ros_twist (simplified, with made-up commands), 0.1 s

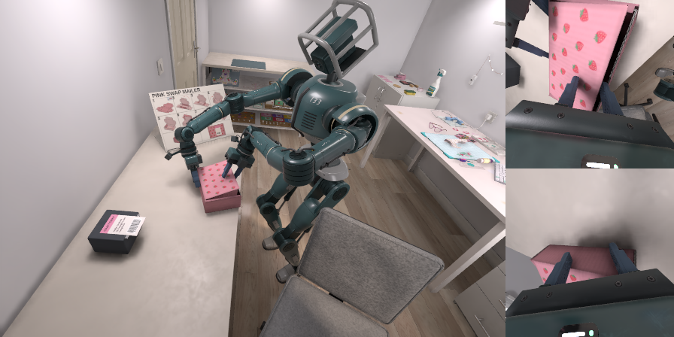R 578 5 862, -12 42 -90, 0 -91 -42, 69. L 446 55 912, 42 0 -91, -91 1 -42, 40. Base. Camera 671 793 1551, -32 -73 -61, -94 33 10

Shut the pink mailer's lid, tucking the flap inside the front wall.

right_twist: {linear: {x: 0.000, y: 0.000, z: 0.000}, angular: {x: 0.00, y: 0.00, z: 0.00}}
right_gripper: {position: 0.069}
left_twist: {linear: {x: -0.007, y: 0.002, z: -0.002}, angular: {x: 0.02, y: 1.08, z: -0.02}}
left_gripper: {position: 0.046}
cmd_vel: {linear: {x: 0.000, y: 0.000}, angular: {z: 0.00}}
